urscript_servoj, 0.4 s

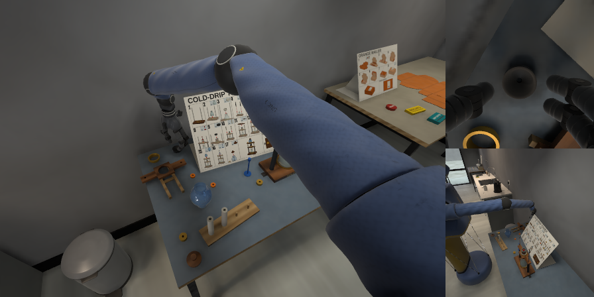R joints 93 -6 -128 46 -63 28 -80, 970 87 57, -1 0 -100, -67 -74 1, 58, tips 0 -41 177, 15 39 178, -15 40 178. Torso joints 673. Base. Head -10 43. Camera 141 -16 774, 71 -13 -69, -18 -98 0
servoj([1.6256, -0.1081, -2.2286, 0.8082, -1.1012, 0.4838, -1.3905])
rq_move(157)
set_thumb([0.000, -0.041, 0.177])
set_index([0.015, 0.039, 0.178])
set_middle([-0.015, 0.040, 0.178])
set_torso([0.673])
set_base([0.000, 0.000, 0.0000])
set_head([-0.1779, 0.7522])

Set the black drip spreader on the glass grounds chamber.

servoj([1.6227, -0.1062, -2.2284, 0.8095, -1.0955, 0.4765, -1.3882])
rq_move(158)
set_index([0.015, 0.040, 0.178])
set_base([0.000, 0.000, -0.0004])
